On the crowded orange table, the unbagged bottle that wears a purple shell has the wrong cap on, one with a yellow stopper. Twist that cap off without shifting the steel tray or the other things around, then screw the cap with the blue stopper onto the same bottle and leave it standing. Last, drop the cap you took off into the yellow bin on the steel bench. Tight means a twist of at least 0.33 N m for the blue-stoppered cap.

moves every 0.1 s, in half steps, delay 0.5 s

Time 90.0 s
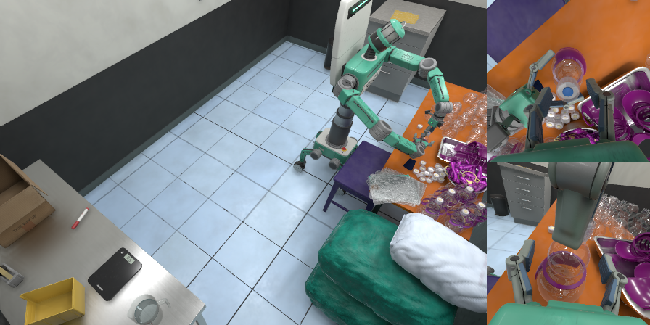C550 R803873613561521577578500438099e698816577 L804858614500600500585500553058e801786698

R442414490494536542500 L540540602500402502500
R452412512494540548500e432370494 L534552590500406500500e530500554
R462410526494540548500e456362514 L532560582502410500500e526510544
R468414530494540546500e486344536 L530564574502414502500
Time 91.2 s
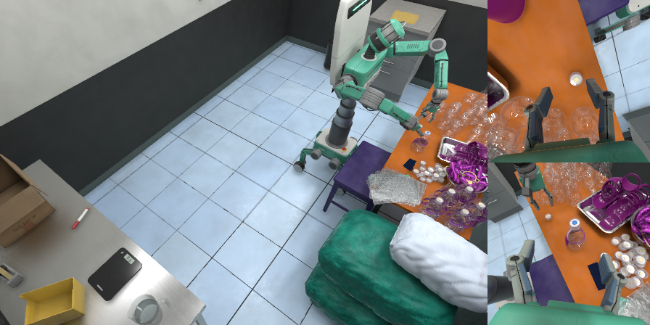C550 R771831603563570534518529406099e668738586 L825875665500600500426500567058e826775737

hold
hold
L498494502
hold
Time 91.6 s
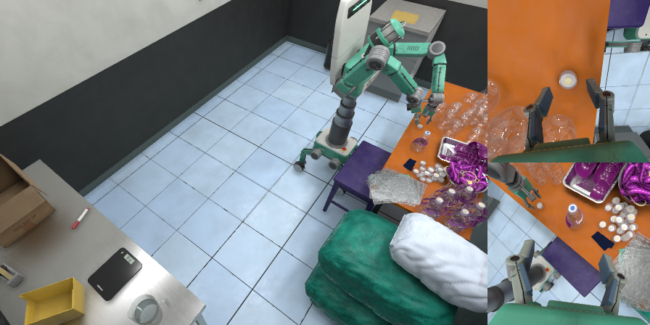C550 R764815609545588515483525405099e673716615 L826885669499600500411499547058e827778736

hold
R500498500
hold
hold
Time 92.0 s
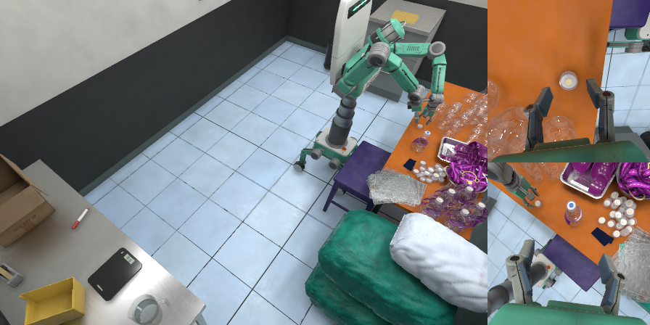C550 R764815608543589515481525405099e674715618 L826886669500600500411500546058e827778736

R480456516498520522500 L500522502
R464418530494540544500 L500546504
R462404540492546554500 L500552508
R468416536494544552500e547498624 L502540504500500500460
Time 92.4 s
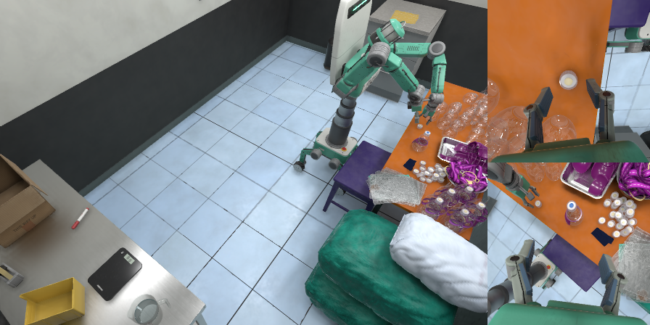C550 R764815608543589515482525405099e674715618 L827886669500600500411500547058e827778736

R476438524496534540500e534506562 L500524500500500500460
R480458514496524528500e518504518 L498506498500500500460
R484476506498512516500 L496496498500500500460
L496494498500500498462
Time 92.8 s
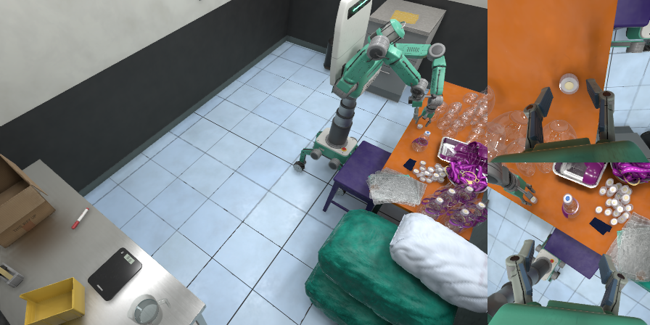C550 R760807610530595508465519408099e677710635 L827891669500600500411500547058e827781734

hold
L498496500500500500500
hold
L498492502
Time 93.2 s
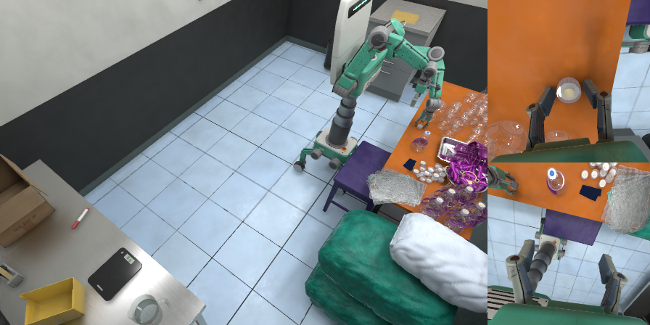C550 R756793617502600500439501421099e682709653 L827897670499600500411499546038e827785732

L496474502
L498448500
L498414500e502456526
L498388500e500442534
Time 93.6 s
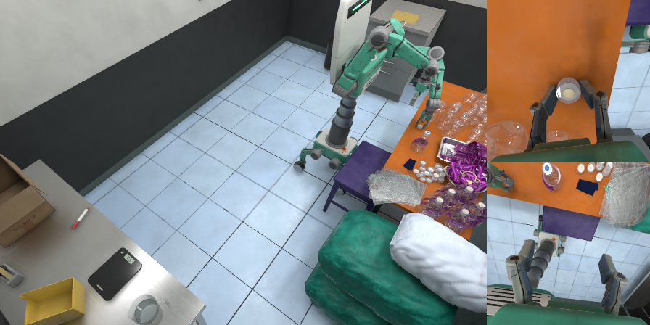C550 R755792617499600500438500421099e682710653 L827897669500600500411500546037e827785732

L498376500e494434534
L498374500500496500500e490434532
L500374504502480500500e488438534
L504374512502460500500
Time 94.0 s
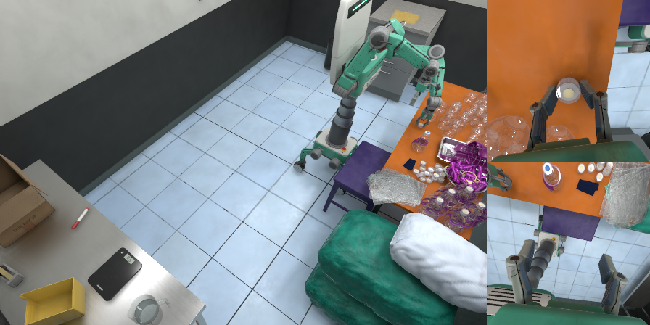C550 R755792617499600500438500421099e682710653 L827892670500600500411500546037e827781734

L514382530500442502500
L526392550500430502500
L536404566502426500500e486452572
L542412578502424500500e486462578
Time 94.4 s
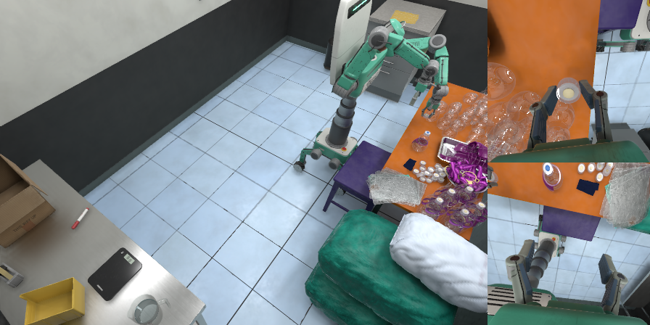C550 R755792617499600500438500421099e682710653 L827867670500600499411500545037e826767742

L548422586502424500500e484466580
L550430590502424500500e482472578
L552436594502424500500
L552438596502424500500
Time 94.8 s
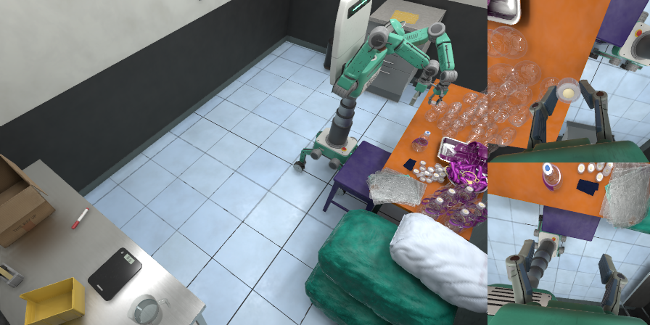C550 R755792617499600500438500421099e682710653 L831842676500600499400500507037e822752753

L552438596502424500500
L554440594502426500500e478490560
L554440594502426498500e480494554
L550444590502428498500e480494544
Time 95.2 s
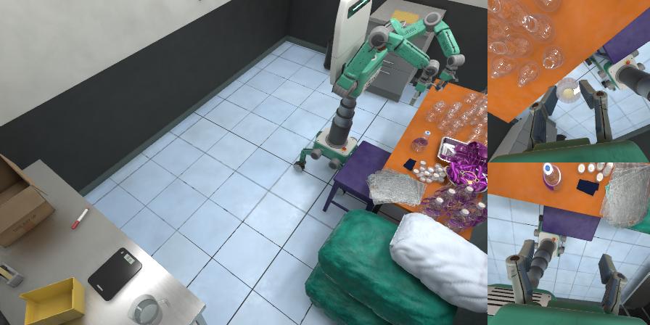C550 R755792617499600500438500421099e682710653 L841825694500600499412499452037e818744772

L538454572502444500500e484494528
L526468550502462500500e492498514
L514482524504480498500
L504492508
